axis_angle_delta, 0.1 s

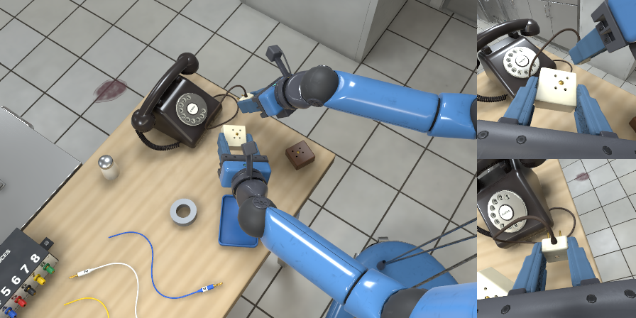R 605 -143 84, 68 0 -73, -24 -94 -22, 31. L 585 -32 98, 60 -71 -38, -80 -52 -29, 50. Camera 302 429 1104, 23 -38 -90, -89 -46 -3

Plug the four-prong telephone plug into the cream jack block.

right position: -0.1 -0.4 2.1; rotation: 0.59 0.73 -0.35 15.1; gripper: 0.0
left position: 0.0 -1.4 0.0; gripper: 4.0
